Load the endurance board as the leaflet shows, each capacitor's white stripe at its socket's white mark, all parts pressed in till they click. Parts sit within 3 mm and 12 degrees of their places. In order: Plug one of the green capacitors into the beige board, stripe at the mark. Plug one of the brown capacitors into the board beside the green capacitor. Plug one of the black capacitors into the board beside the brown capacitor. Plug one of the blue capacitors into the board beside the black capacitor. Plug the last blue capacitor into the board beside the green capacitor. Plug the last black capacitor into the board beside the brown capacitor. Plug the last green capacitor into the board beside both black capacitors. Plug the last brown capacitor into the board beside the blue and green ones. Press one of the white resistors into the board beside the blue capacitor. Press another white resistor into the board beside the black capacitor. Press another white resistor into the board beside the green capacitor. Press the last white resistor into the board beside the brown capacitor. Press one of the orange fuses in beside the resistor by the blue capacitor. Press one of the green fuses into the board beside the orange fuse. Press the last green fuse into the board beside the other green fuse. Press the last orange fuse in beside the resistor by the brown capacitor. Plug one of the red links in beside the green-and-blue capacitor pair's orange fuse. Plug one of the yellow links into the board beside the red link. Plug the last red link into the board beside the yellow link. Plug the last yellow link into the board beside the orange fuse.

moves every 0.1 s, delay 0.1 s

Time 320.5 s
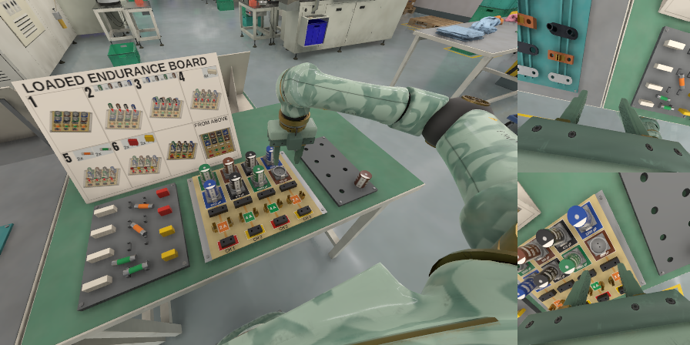C550 R525600343499600500600501505049e598550318 L368584268500600500592500539058e368534195 E477550

R557500497500516500500
R556500497499516500500
R556500497499516500500
R556501498500517499500
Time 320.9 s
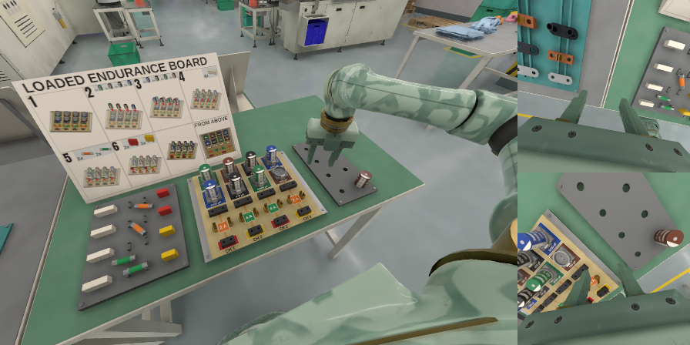C550 R549600343499600500598501481049e615545304 L368584268500600501592500539058e368534195 E477550

R556502498500517499500
R553506498500516500500
R550512498500516500500
R539515498499516499500
